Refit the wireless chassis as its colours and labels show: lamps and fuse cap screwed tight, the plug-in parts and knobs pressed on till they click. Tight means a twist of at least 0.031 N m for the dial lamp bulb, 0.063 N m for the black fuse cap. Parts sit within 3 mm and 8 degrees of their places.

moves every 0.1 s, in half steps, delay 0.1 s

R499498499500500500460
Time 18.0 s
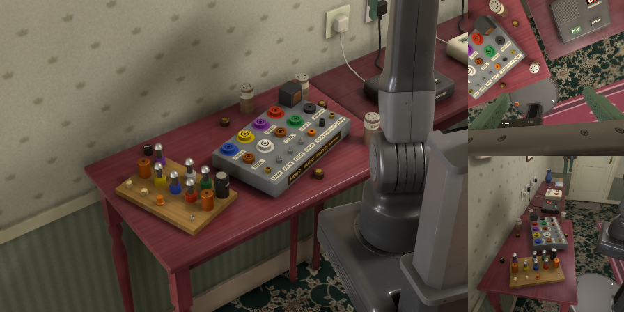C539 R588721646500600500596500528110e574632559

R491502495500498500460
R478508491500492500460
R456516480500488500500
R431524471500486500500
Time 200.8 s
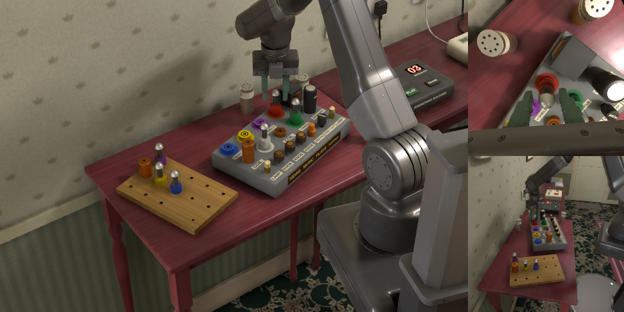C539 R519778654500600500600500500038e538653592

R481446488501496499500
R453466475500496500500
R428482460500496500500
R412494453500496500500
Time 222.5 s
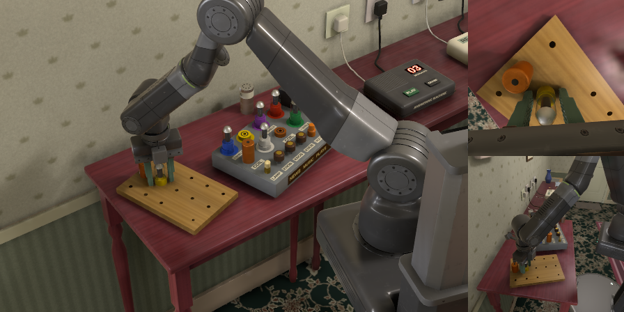C539 R449801598501600500596499527038e495670564

hold
hold
hold
hold
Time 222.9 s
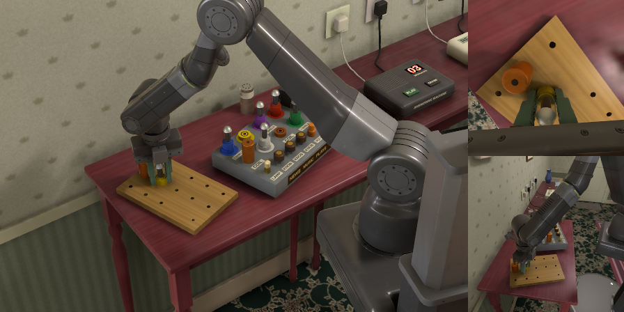C539 R449801598501600500596499527026e495670564

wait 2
R501484499
R506470500
R523452511
R542438523
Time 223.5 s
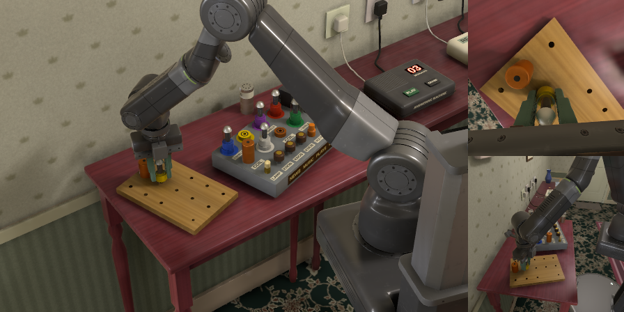C539 R451796599501600500596499527026e499666564

R556432534
R565434539
R571440542
R572442540
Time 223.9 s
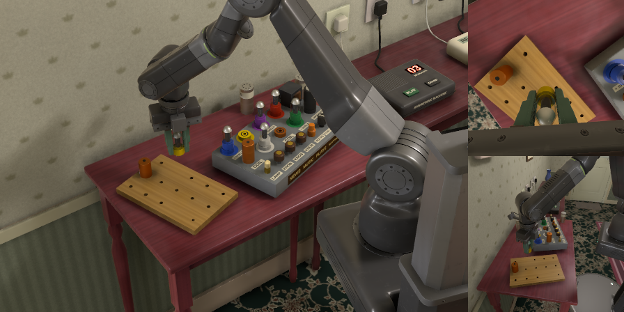C539 R464781608500600500596500527026e512655566

R573442542
R575446543
R578452546
R578462546
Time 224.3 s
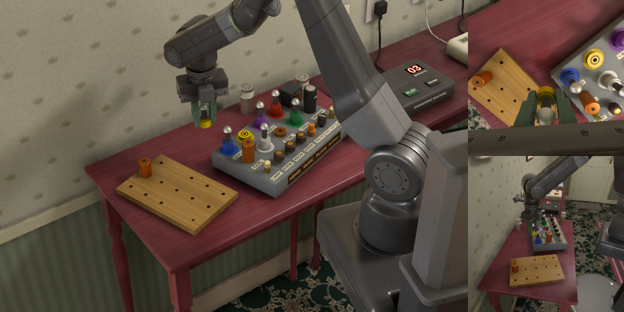C539 R480770618500600500596500527026e525647568

R575480543
R569500540
R558532535
R546558527
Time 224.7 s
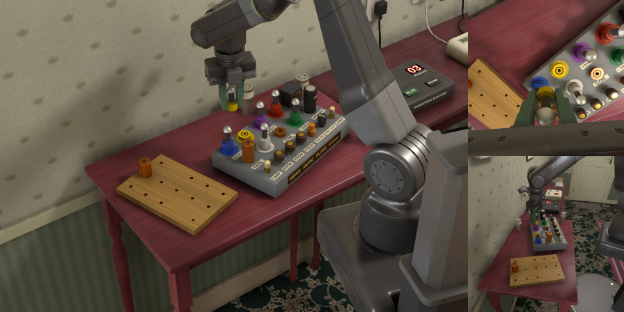C539 R495770627500600500596500527026e531646573

R530572517
R517572508
R507554501
R504532498501500501500
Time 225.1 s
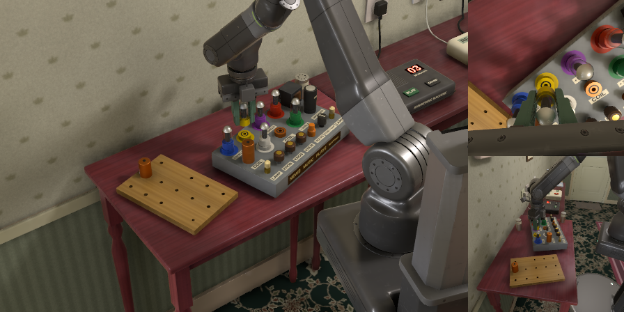C539 R499785630501600500596499527026e526653581

R503512497
R501502499
hold
hold
hold
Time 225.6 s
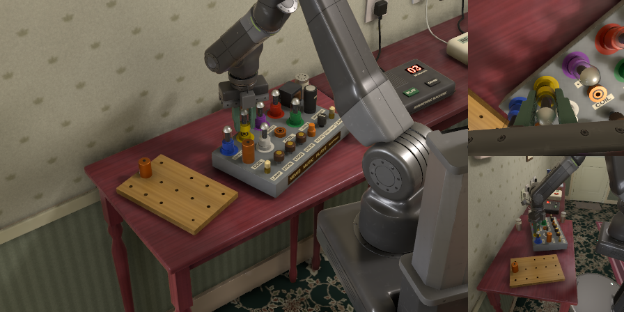C539 R499787630500600500596500527026e525654582

R501500499
R500504497
R500506497
R501508499
R503510500
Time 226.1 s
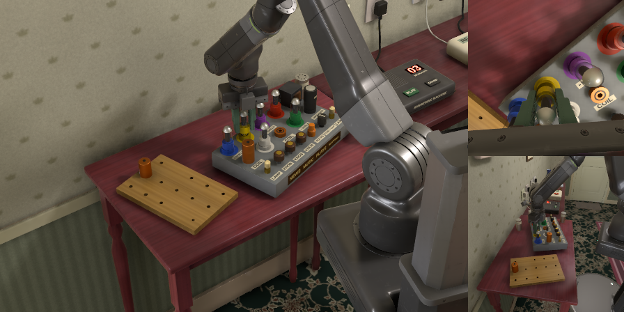C539 R499789630500600500596500527026e524654583

R501510499
R501510499
R501508499
R501510499
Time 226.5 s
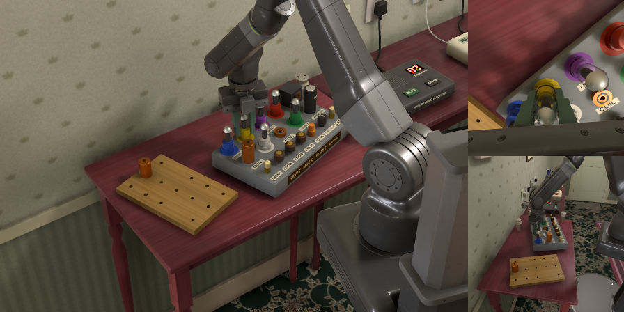C539 R499791630500600500596500527026e524655584

R501516499
R501520499
R501526499
R501528499
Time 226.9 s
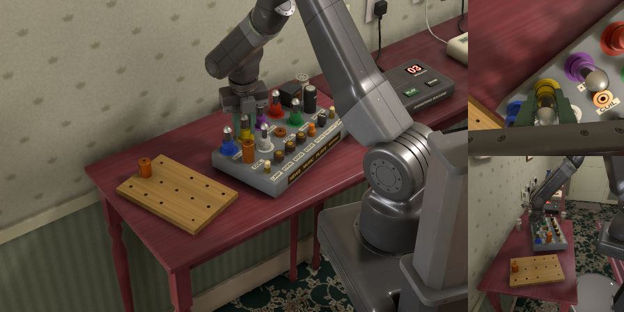C539 R499791630500600500596500527026e523656584

R501534499
R499502501
R500502500
hold
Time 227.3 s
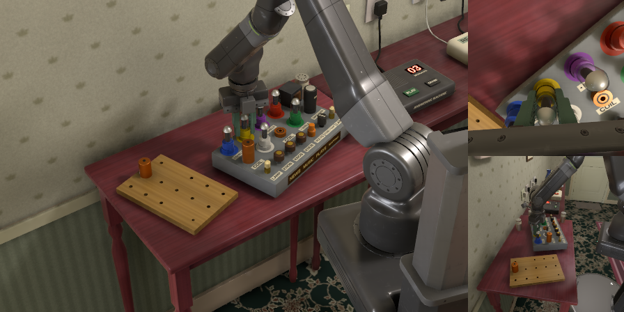C539 R499791630500600500596500527026e524656584

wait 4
R501500499
hold
hold
R501498499500500500512
hold
hold
hold
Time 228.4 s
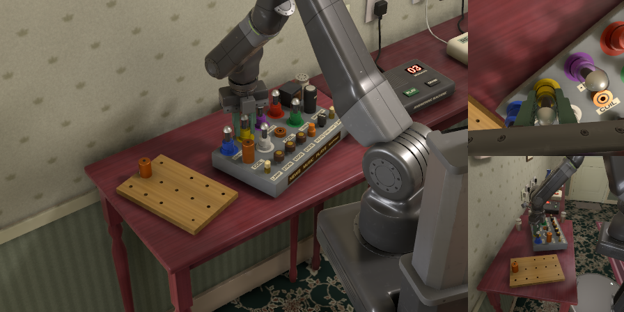C539 R499791630500600500596500527026e524656584

hold
hold
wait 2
R501484499
R501466499
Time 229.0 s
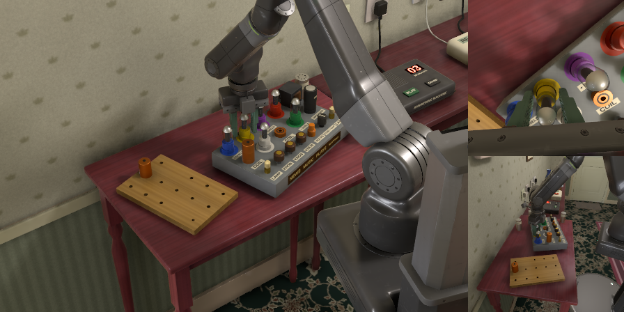C539 R499791630500600500596500527038e524655583

R501440499
R501422499
R497426497
R487442493
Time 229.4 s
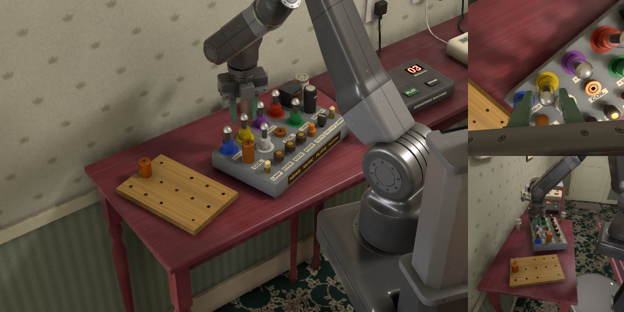C539 R499777630500600500596500527038e531648576

R461466483
R431486471
R413500464
R407508462
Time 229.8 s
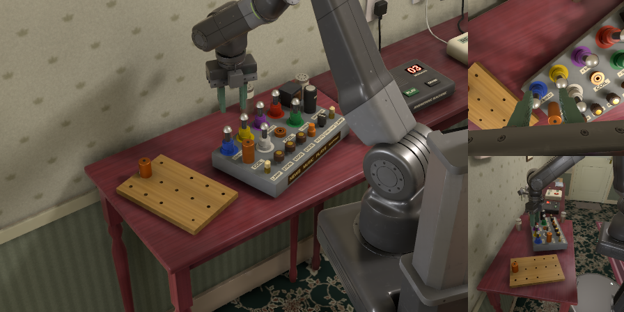C539 R487771625500600500596500527038e526648572

R405514460
R408516460
R408520460
R407524462
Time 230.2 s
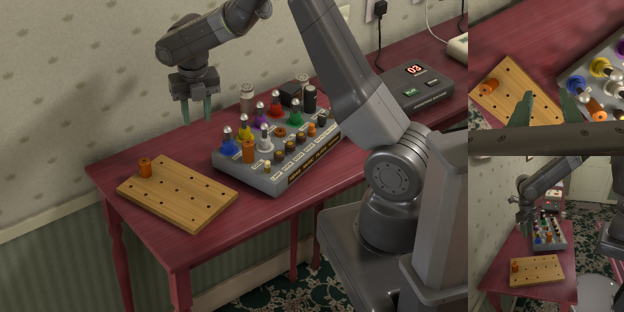C539 R466774617501600500596499527038e514654568

R408528463
R414532463
R425540468
R440544474
